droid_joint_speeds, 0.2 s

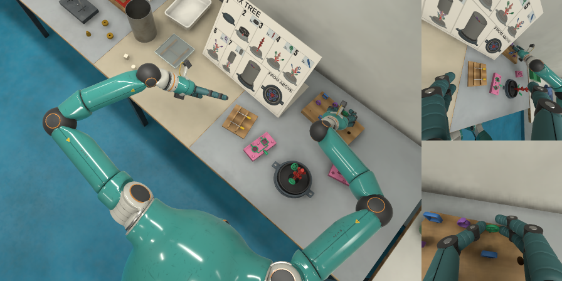R joints 112 56 -93 85 -142 67 -11, 753 -241 53, 76 -31 -57, -19 -95 25, 17, tips 0 -18 145, 12 14 146, -12 19 147. L joints 71 99 -30 115 -57 48 -55, 519 210 200, 39 -68 -62, -14 -71 69, 126, tips 0 73 146, 12 -71 147, -12 -72 147. Torso joints 379. Base. Camera 67 -38 1236, 28 16 -95, 46 -89 -1

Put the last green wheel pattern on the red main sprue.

[0.04, 0.04, 0.02, 0.05, 0.03, 0.03, -0.03, 0.98, 0.000, 0.000, 0.000, 0.000, 0.000, 0.000, 0.000, 0.000, 0.000, 0.00, 0.00, 0.00, 0.00, 0.00, 0.00, 0.00, 0.00, 0.000, 0.000, 0.000, 0.000, 0.000, 0.000, 0.000, 0.000, 0.000, 0.000, 0.000, 0.000, 0.00]
